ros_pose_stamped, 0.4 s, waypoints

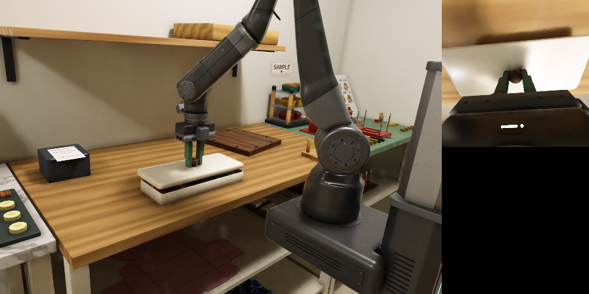R 410 183 934, 0 0 -100, -1 -100 0, 27. Base. Camera -310 741 1270, 70 -65 -30, -66 -75 6
pose: {position: {x: 0.4096, y: 0.1829, z: 0.9338}, orientation: {x: -1.000, y: 0.004, z: -0.002, w: 0.002}}
gripper: {position: 0.0271}
base: {forward: 0.0000, left: 0.0000, turn_left: 0.000}

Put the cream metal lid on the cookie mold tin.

pose: {position: {x: 0.4011, y: 0.1824, z: 0.9238}, orientation: {x: -1.000, y: 0.004, z: -0.001, w: 0.002}}
gripper: {position: 0.0219}
base: {forward: 0.0000, left: 0.0002, turn_left: 0.000}
